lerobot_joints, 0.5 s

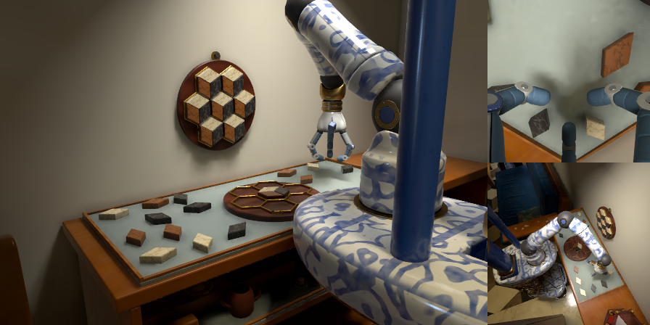R joints 0 51 -49 94 44 58 -79, 479 -271 66, -1 2 -100, 97 24 0, 47, tips 0 -32 133, 27 16 132, -27 16 133. Torso joints 537. Base. Camera -343 622 374, 79 -55 -25, -58 -82 -3
{"j1.pos": 0.2, "j2.pos": 50.8, "j3.pos": -49.3, "j4.pos": 93.6, "j5.pos": 44.4, "j6.pos": 58.2, "j7.pos": -78.6, "grip.pos": 33, "thumb_x.pos": 0.0, "thumb_y.pos": -31.9, "thumb_z.pos": 132.7, "index_x.pos": 27.2, "index_y.pos": 15.8, "index_z.pos": 132.4, "middle_x.pos": -27.0, "middle_y.pos": 15.9, "middle_z.pos": 133.0, "t1.pos": 536.9, "forward.pos": 0.0, "left.pos": 0.0, "turn_left.pos": 0.0}

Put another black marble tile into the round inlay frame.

{"j1.pos": 13.8, "j2.pos": 59.4, "j3.pos": -46.3, "j4.pos": 76.6, "j5.pos": 44.6, "j6.pos": 63.1, "j7.pos": -84.9, "grip.pos": 33, "thumb_x.pos": 0.0, "thumb_y.pos": -32.2, "thumb_z.pos": 132.7, "index_x.pos": 26.6, "index_y.pos": 15.8, "index_z.pos": 132.4, "middle_x.pos": -26.4, "middle_y.pos": 15.9, "middle_z.pos": 133.0, "t1.pos": 538.4, "forward.pos": 0.0, "left.pos": 0.0, "turn_left.pos": 0.0}
